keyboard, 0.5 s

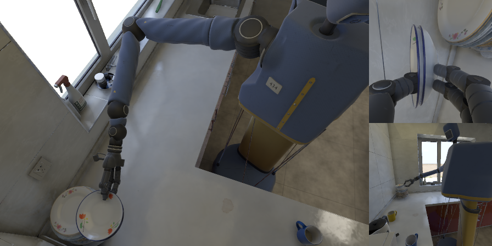R -345 960 230, -15 43 -89, 7 90 42, 7, tips 0 -16 176, 15 13 177, -15 14 177. Base. Camera 1253, -2 86 51, 100 2 0

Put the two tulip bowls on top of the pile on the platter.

> a102 f4 w34 e20 x7
